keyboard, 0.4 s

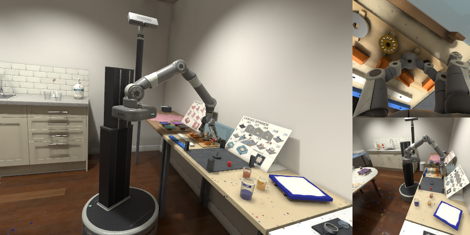R 301 467 1615, -1 100 0, 79 1 -61, 24, tips 0 -26 176, 30 103 173, 0 22 177, -30 103 173. Base. Camera 516, 2 20 98, 99 -10 0

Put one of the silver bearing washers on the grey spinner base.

> d3 r58 s33 x15 index 0 5 -3 ring 0 5 -3
